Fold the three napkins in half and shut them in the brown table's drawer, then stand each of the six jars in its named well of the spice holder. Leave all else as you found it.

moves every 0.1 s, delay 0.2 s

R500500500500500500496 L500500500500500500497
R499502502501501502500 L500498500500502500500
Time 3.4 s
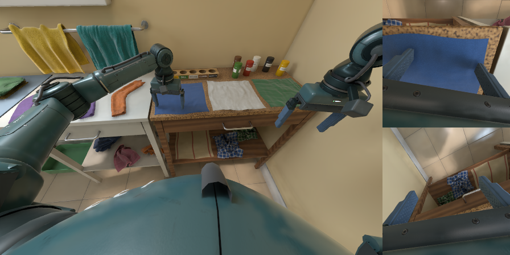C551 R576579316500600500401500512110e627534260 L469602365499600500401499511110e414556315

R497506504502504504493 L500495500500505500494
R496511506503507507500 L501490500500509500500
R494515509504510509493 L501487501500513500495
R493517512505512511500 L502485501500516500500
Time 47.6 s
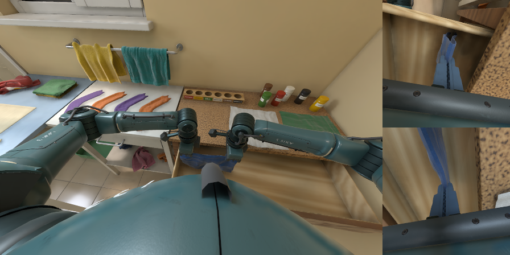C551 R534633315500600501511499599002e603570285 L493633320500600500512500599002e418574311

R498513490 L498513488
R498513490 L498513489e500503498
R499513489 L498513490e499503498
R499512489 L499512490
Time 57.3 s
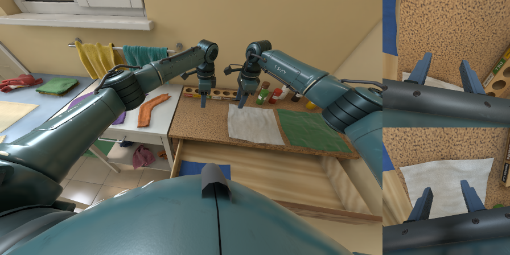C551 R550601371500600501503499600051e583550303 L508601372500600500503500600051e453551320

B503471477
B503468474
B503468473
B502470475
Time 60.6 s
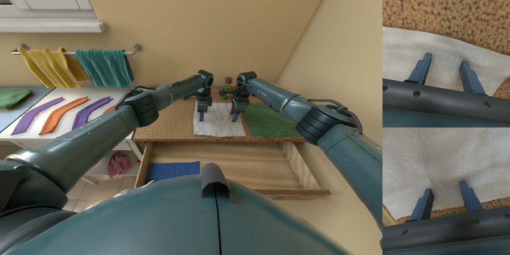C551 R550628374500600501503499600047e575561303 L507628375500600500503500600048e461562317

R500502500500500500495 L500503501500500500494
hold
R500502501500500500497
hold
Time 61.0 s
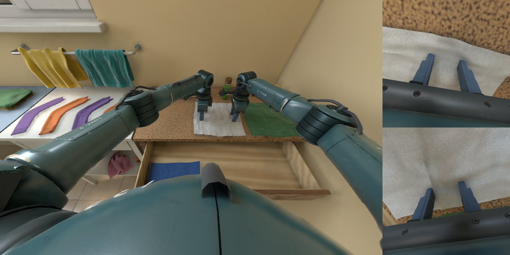C551 R550628373500600501503499600042e575561303 L507628375500600500503500600042e461562317

R500502501500500501497 L500503501500500499495
hold
R500502500500500500497 L499503501500500500497
hold
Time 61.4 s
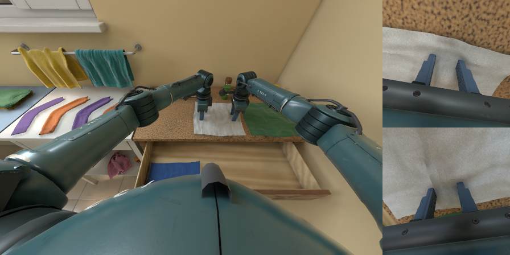C551 R550628374500600501503499600037e575561303 L507627375500600500503500600037e461562317

R501502500500500500497 L499503500500500500496
hold
R500502501500500500497
hold
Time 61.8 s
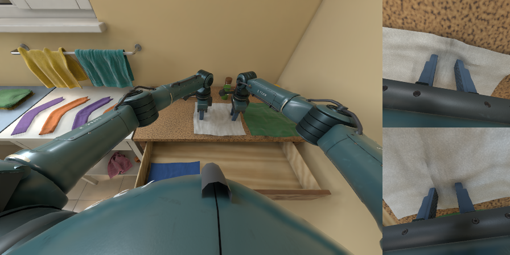C551 R550628373500600501502499600032e575561303 L507627375500600500503500600031e461562317

R500502501500500500497 L499503501500500500495
hold
hold
hold
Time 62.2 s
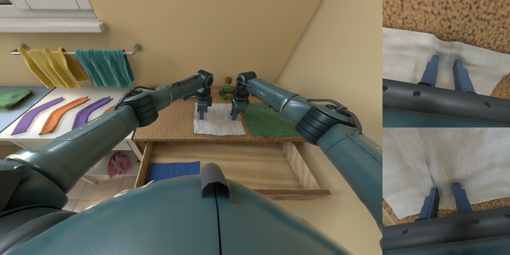C551 R550628374500600501502499600027e575561303 L507628375500600500503500600027e461562317

R501502500500500500495 L499503501500499500494
hold
R501502500500500500497
hold
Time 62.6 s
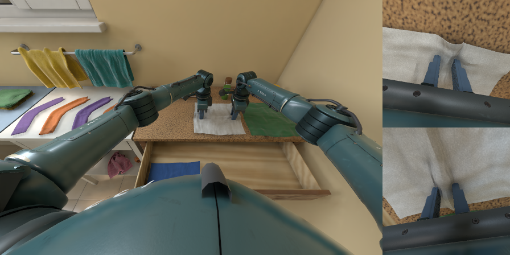C551 R550628374500600501502499600022e575561303 L507627375500600500503500600021e461562317

R500502501500501500497 L499503501500500500494
hold
R501502500500500501497
hold
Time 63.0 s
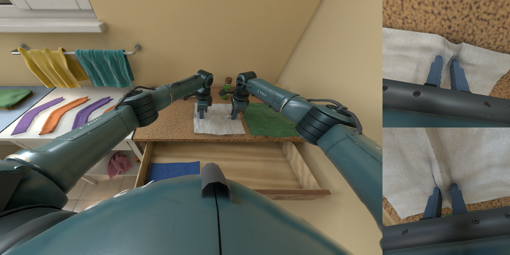C551 R550628374500600501503499600017e575561303 L507627375500600500503500600016e461562317

R501502500500500500497 L499503501500500500495
hold
R501502501500500500497 L499503501500500501497
hold
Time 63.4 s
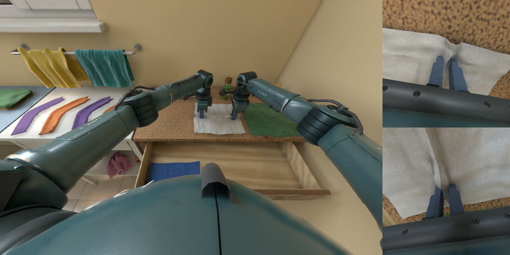C551 R550628373500600501503499600011e575562303 L507627375501600500503500600011e461562317

R500502501500500500497 L499503501500500500497
hold
R500502500500500500506 L499503501500499500506
hold
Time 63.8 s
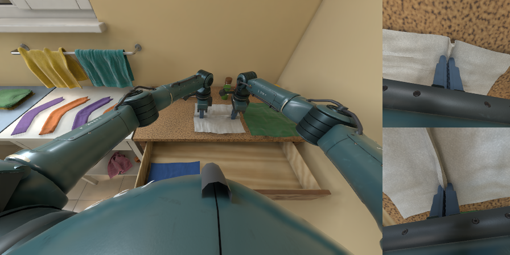C551 R550628374500600501502499600002e575561303 L508627375501600500504500600002e461562317

L499503501500500501495
R500502500500500500495
L499503500500500500500
hold
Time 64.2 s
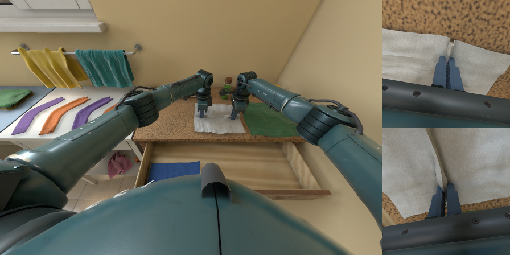C551 R550628374500600501502499600006e575561303 L507628375500600500503500600002e461562316

hold
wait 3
R501497500 L499498500
R501491500 L499492500
R500482500 L499483500
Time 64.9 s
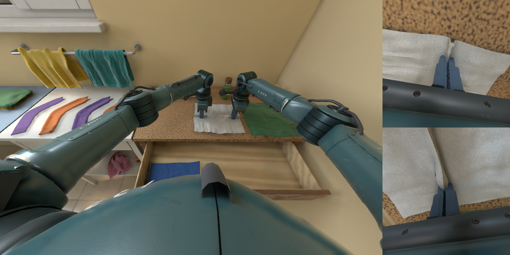C551 R550628373500600501502499600002e576561303 L507627375500600500503500600002e461562317

R500476500 L499477500
R501475500 L500476499
R501475500 L500475499e494487505
R500473499 L500473498e494486505
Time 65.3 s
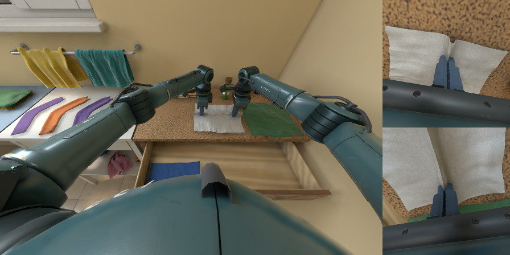C551 R550622373500600502502498600002e578559303 L507622374500600500503500600002e458560318

R500471498 L500471497e492485504
R500470496 L500471495e493488504
R500471495 L500471494e492488503
R500474495 L500474493
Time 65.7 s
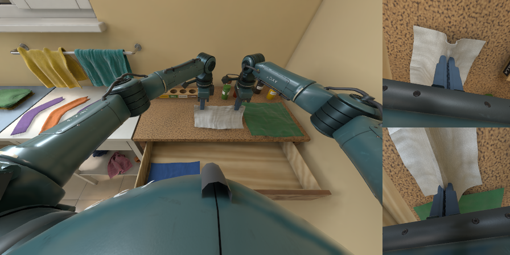C551 R550610373500600502502498600002e580553303 L507610374500600500503500600002e455554319

R500478494 L500478493
R500485493 L500485492
R501491491 L500490490
R501495488499499500500 L500495486500499500500
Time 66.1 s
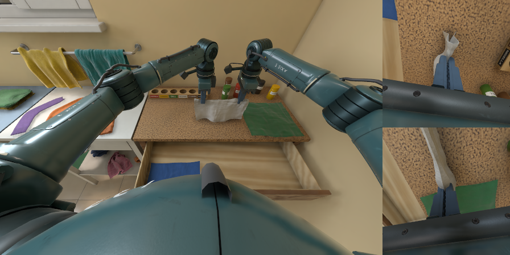C551 R550599371500600502503498600002e583549303 L508599371500600500503500600002e452550321

R501497484 L500498482
R501498479500498500500 L500499478500498500500
R501499476 L500499474
R501499473500498500500 L500499472499498501500
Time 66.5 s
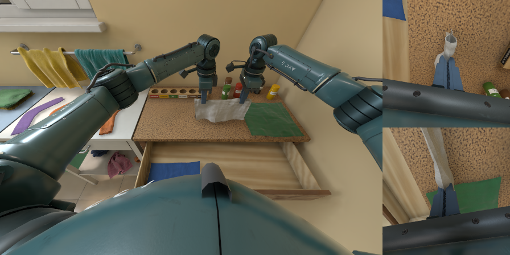C551 R551596366500600501502499600002e588548301 L508596365500600500502499600002e448551321

R501500472 L500499471
R501500472499499499500 L500499472499498500500
R502500474499499499500 L500500473
R501502476 L500502475
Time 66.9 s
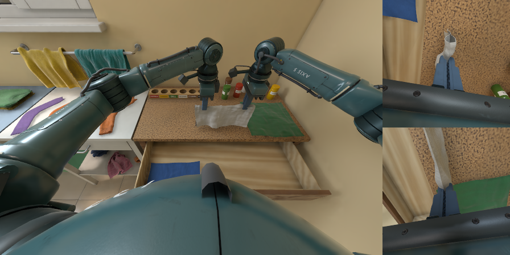C551 R551595355499600502499498600002e598550295 L508595354500600500499500600002e442554321

R501505477500499500500 L500505476500500501500
R502511477 L500511477
R502516478 L500516478
R501520483 L500519482e495508498
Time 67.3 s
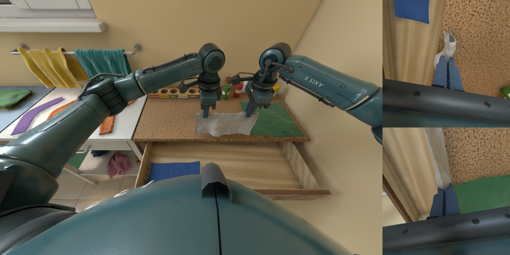C551 R551596344500600502498498600002e604551290 L509596343500600500498500600002e439557320

R501521488 L500520488e496508498
R501521493 L500520494
R501521498 L499521497
R501522499 L499522499
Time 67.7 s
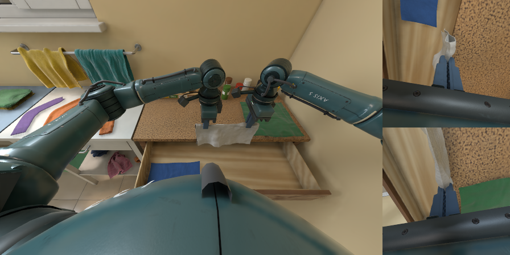C551 R552604336500600501497499600002e608555286 L509603335500600500498500600002e437561319

R501523499 L500523499
R501525499 L500525499
R501526500 L500526500
R501525501 L499524501
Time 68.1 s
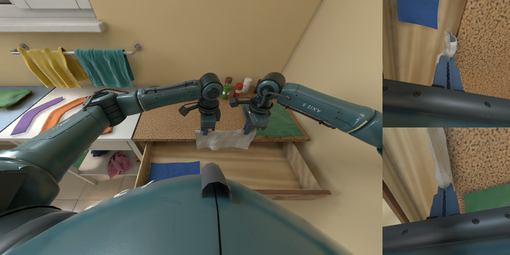C551 R552612335499600501497499600002e608559285 L509612334500600500498500600002e436565318

R501522501 L499522501
R501517500 L499518500
R501512500 L500512501500499500500
R501507501 L499506501
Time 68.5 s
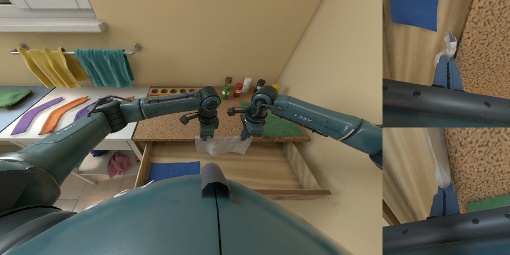C551 R552623335499600501497499600002e608563284 L509623334500600500498500600002e436570316

hold
hold
hold
hold
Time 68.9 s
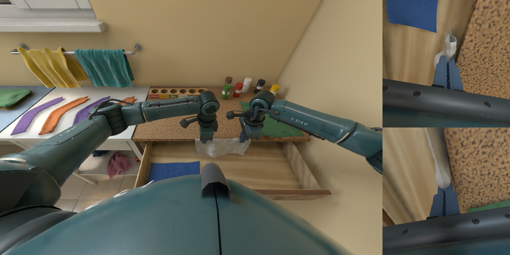C551 R552626335499600501497499600002e607564283 L509626334500600500497500600002e436572315

hold
hold
R501503499 L500503499
R501507497 L500507498
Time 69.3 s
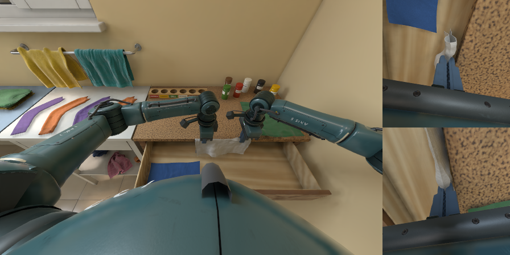C551 R552626335499600501497499600002e607564283 L509626334500600500497500600002e436572315

R501511495 L499511495
R500513493 L499514493
R501514491 L499514491
R501513489500501499500 L500512490
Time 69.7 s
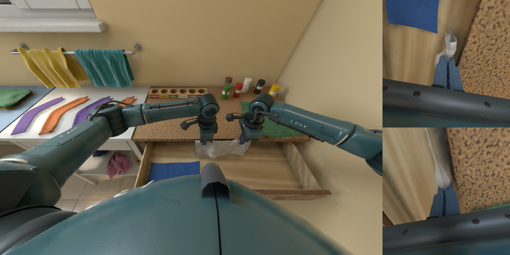C551 R552629334499600501497499600002e608565283 L509628332500600500497500600002e436573315

R501511487 L500511488
R501510486 L499511486
R501509486 L499510485
R501510485 L499509485
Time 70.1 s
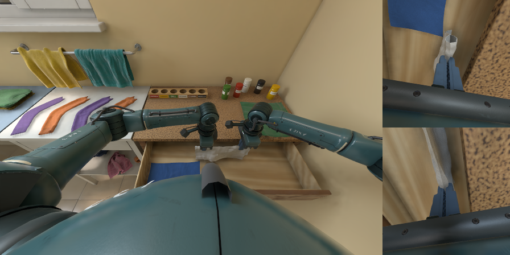C551 R552634328500600501498499600002e609568279 L510634327500600500497500600002e436577313

R501511485 L499510486
R501511486 L499511487
R501511487 L499511487
R501511487 L499511487
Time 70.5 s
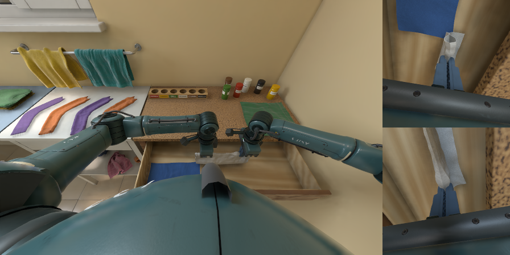C551 R552638323500600501498499600002e611569277 L510638322500600500497500600002e435579312

R501512487 L499512487
R501512488 L499512487
R502512488 L500512487e501504497
R502511487 L500511487
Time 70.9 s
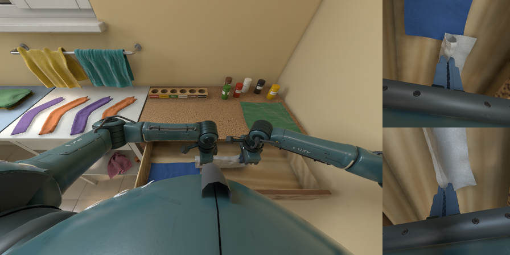C551 R552643317499600501498499600002e612571274 L510643316500600500497500600002e435582310

R501511487 L499511487
R501511487500500499500 L499511486
R501510486 L499510486
R502510485 L499510486
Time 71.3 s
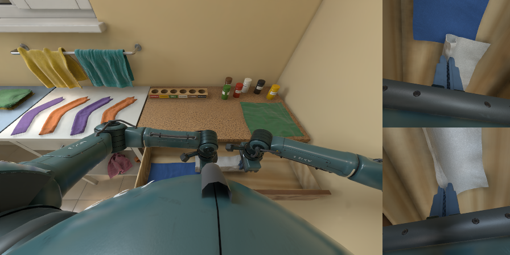C551 R552648311499600501498499600002e613573271 L510648310500600500497500600002e435585308

R502509485 L499509485
R502507485 L499507485
R501505486 L499505485
R501504487 L499503487
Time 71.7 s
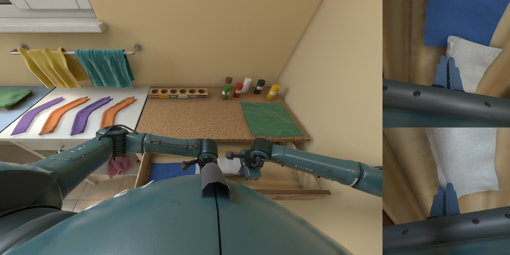C551 R552652305499600501497499600002e615574268 L510652304501600500497500600002e435588306

R502502490 L499502491
R502501494 L499501493
R501501497
hold
